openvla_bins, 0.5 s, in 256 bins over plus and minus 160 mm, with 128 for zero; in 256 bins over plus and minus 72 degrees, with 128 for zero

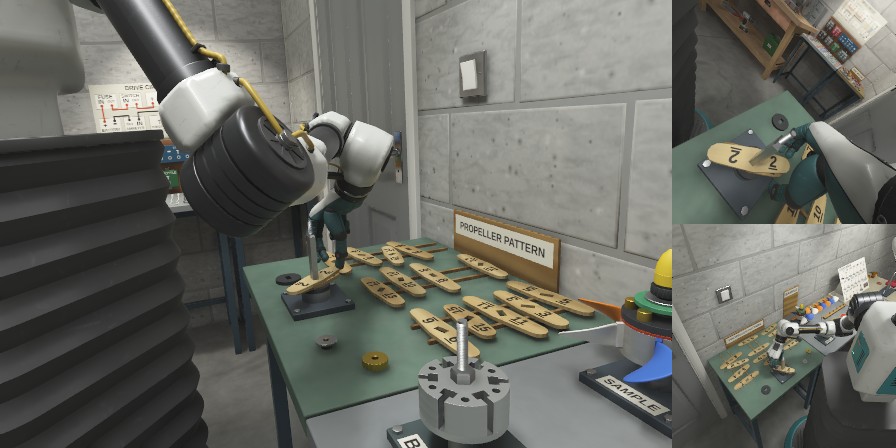R -11 63 816, 6 98 21, -58 -14 80, 43, tips 15 18 124, 24 76 125, 6 76 125, -10 41 65, -22 40 59. Base. Camera 322, -7 -97 -22

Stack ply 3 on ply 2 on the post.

152 122 114 128 164 139 113 128 128 128 128 128 128 128 128 128 128 128 128 129 127 129 128 128 128
